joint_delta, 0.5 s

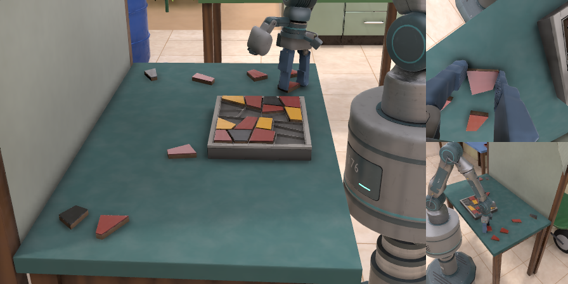R joints 71 21 134 24 27 -20, 194 -344 21, 17 6 -98, 94 29 18, 56. Torso joints 140. Base. Camera 870 1006 604, -29 -85 -45, -94 33 -2

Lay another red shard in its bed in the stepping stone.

R476442476438598448495 B500500500
